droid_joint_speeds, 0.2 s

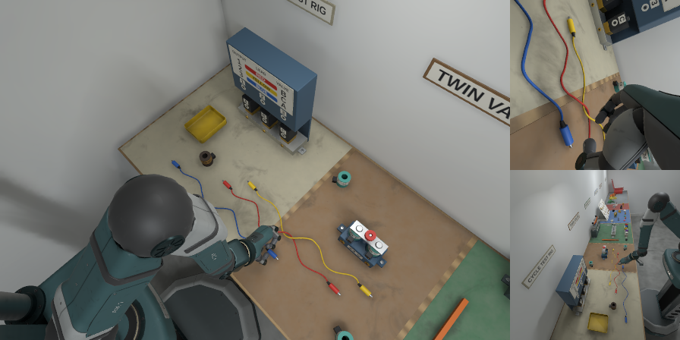R joints 12 38 146 -47 -38, 437 -88 903, 13 -40 -91, 96 30 0, 17, tips 17 25 106, 17 69 107, 6 43 75. Torso joints 727. Camera 322 -241 1803, 26 37 -89, 72 -69 -8

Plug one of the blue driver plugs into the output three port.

[0.00, 0.39, -0.13, -0.27, 0.00, 0.83, 0.000, 0.000, 0.000, 0.000, 0.000, 0.000, 0.000, 0.000, 0.000, 0.000]
